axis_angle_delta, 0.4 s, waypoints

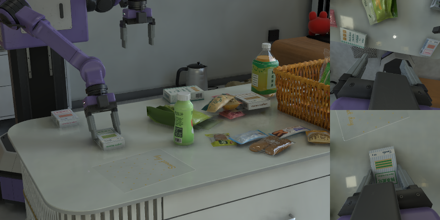R 679 27 27, 50 0 -87, 0 -100 0, 67. L 425 254 244, 0 0 -100, 0 -100 0, 94. Camera 2127 -473 637, -85 41 -33, 44 90 -1

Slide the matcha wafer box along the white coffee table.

right position: -1.9 0.7 4.8; rotation: 0.25 -0.94 0.22 0.3; gripper: 6.6
left position: 0.0 0.0 0.0
